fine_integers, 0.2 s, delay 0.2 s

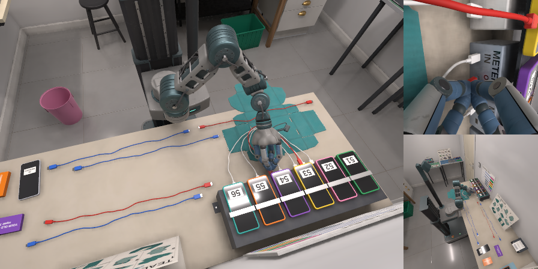R 552 313 862, 77 -1 -64, 45 -71 54, 0, tips 0 -9 158, 9 0 158, 0 9 159, -9 0 159. Base. Camera 779 -64 1668, -47 17 -86, 29 96 2
55245,31303,86230,23918,9733,11055,0,0,-883,15784,881,0,15837,0,885,15884,-909,0,15867,0,0,0

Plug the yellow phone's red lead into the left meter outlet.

55930,31202,86220,23915,9727,11066,0,0,2157,13624,-3381,0,12094,0,-3553,12039,3372,0,12078,2,1,-2
